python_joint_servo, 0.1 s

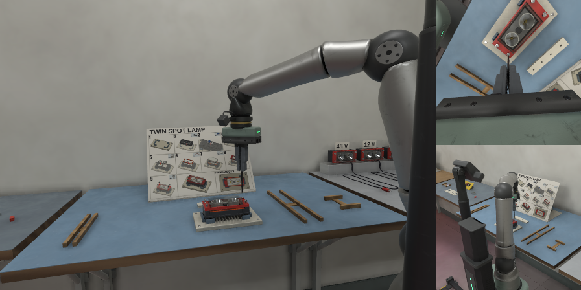R joints -32 8 10 94 -2 78 85, 379 296 156, 0 0 -100, 68 73 0, 4. Torso joints 279. Base. Camera -338 483 318, 98 -16 -13, -16 -99 -3
arm.servo_j([-0.562, 0.142, 0.175, 1.648, -0.027, 1.353, 1.490])
arm.gripper.move(0.004)
torso.move(0.279)
base.move(0.000, 0.000, 0.000)

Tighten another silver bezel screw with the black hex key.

arm.servo_j([-0.555, 0.154, 0.206, 1.634, -0.033, 1.356, 1.240])
arm.gripper.move(0.000)
